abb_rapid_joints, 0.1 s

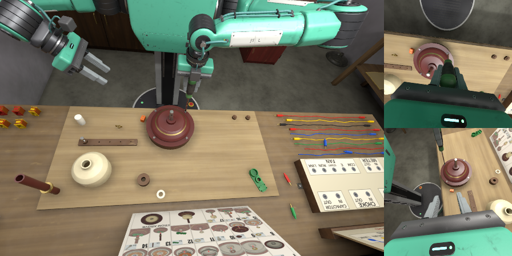R joints 79 76 -63 130 -57 69 -38, 412 -216 260, 0 67 -74, 100 1 1, 44. L joints 114 31 -100 126 108 -80 89, 404 69 213, 1 -1 -100, 5 100 -1, 29. Torso joints 576. Base. Camera 848 -26 694, -49 16 -86, 6 99 15
T_ROB_R: MoveAbsJ [79.1,76.1,-63.2,129.8,-56.9,69.4,-37.8], vmax, fine, tool0;
T_ROB_R: g_MoveTo 44.3;
T_ROB_L: MoveAbsJ [114.3,30.8,-100.0,126.2,108.1,-79.7,89.2], vmax, fine, tool0;
T_ROB_L: g_MoveTo 28.8;
Set_torso [575.7];
Set_base [0.0,0.0,0.0];

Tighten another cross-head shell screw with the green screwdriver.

T_ROB_L: MoveAbsJ [111.6,30.7,-97.2,126.3,106.8,-82.2,66.5], vmax, fine, tool0;
T_ROB_L: g_MoveTo 0.1;
